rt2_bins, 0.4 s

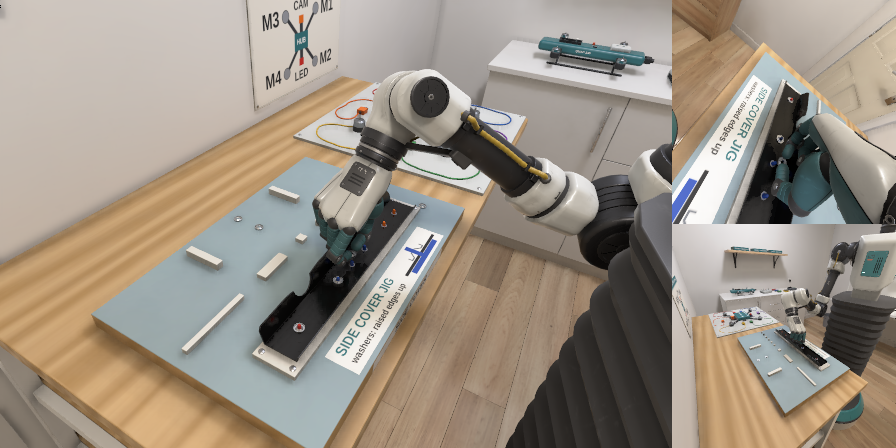R 432 -179 53, 7 -4 -100, 41 91 -1, 2, tips 18 34 106, 18 58 108, 7 45 63, -10 42 56, -22 42 51. Base. Camera 364 276 459, 15 -78 -61, -97 -22 4

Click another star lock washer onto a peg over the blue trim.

0 126 128 125 128 128 128 255 128 128 128 128 128 128 128 128 128 128 128 128 128 128 128 128 128 128
